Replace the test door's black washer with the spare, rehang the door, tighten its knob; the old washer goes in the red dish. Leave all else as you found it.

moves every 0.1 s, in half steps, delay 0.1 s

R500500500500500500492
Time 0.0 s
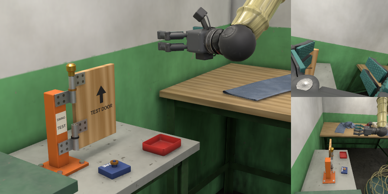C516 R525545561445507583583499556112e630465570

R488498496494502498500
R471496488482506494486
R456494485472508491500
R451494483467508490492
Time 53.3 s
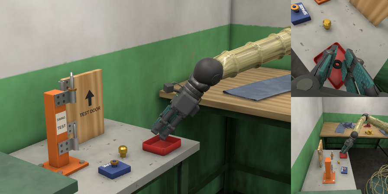C516 R513619578439579502504500600021e658550621

R499526502
R499530502
R499528502500500500513
R500516500
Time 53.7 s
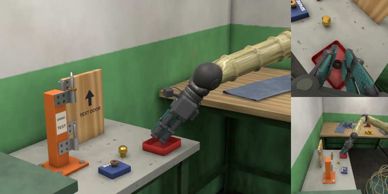C516 R513623578439579502504500600021e657551621

hold
hold
hold
hold
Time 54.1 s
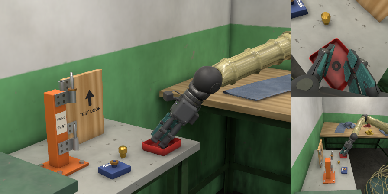C516 R513625578439579502504500600034e657552621

R498474496500500500503
R494450491499498504505
R477448465499492514500e496496499
R460464440496484522500e483514502
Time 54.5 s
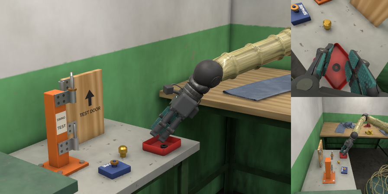C516 R512618577436577501502500600039e658550621

R450482427495480526500e474526505
R446492422497478530500e464538505
R446496419496478532500e462550507
R447498417496478532503e462560507
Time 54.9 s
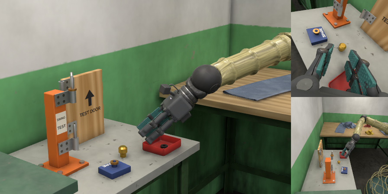C516 R502614561423563489487502599039e652555621

R449500418495478534500
R449500421494478531500
R457498435495482526500
R467498447496486522500
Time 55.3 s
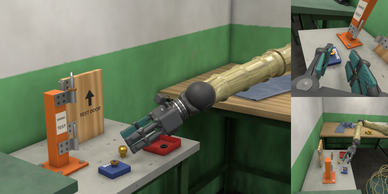C516 R491614544415545474472501596042e642568622

R483500470498492513500
R496500489498496506500
hold
R500500500
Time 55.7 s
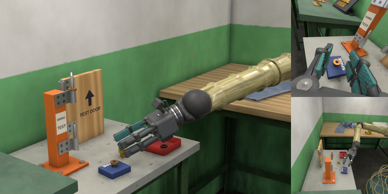C516 R488614538413538469467500594042e638576621

hold
hold
R497502500
hold
hold
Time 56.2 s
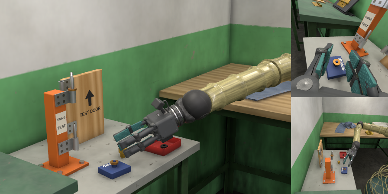C516 R487614538413537469467500594042e638576621

hold
R483514492502500501497
R467530487500500500496
R467538487
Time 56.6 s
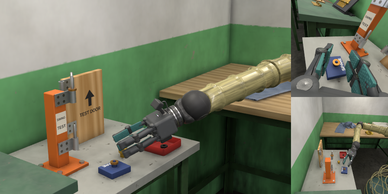C516 R486615538413537469466500594041e636578621

R476530492
R491518496
R497506498
hold
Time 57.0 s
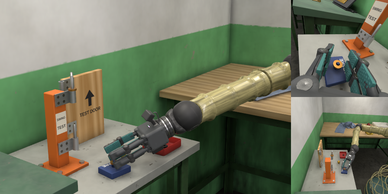C516 R481622536413537469466501594038e631583620

R500498500502500501462
R500500500
hold
hold
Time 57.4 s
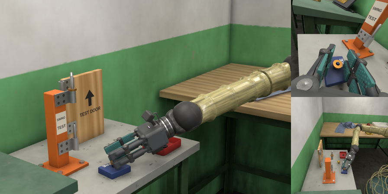C516 R481622536413537469466500594022e631584620

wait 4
R500498500
hold
hold
hold
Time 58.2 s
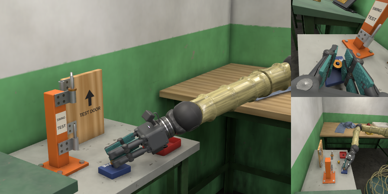C516 R481622536413537469466500594020e631584620

R500484500
R500466500
R494452505e493458502
R483448512e490450503
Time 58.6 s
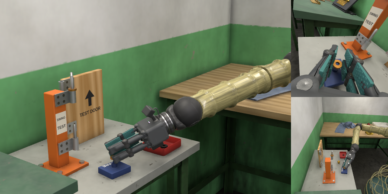C516 R481617536412537469467500594020e631581620

R464444531e482432501
R448440548
R438438556
R436440552
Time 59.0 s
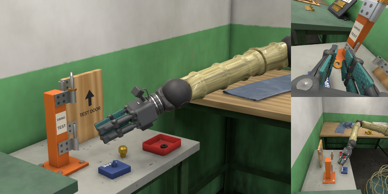C516 R472605544412537469466500594020e627567620

R432454534501502498500
R430472512
R437490497
R451500488
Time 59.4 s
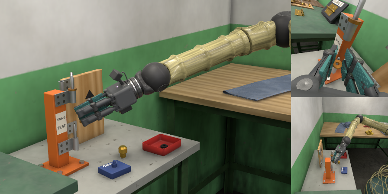C516 R457596550413538469466500594020e616549616

R474502491
hold
R501500498
hold
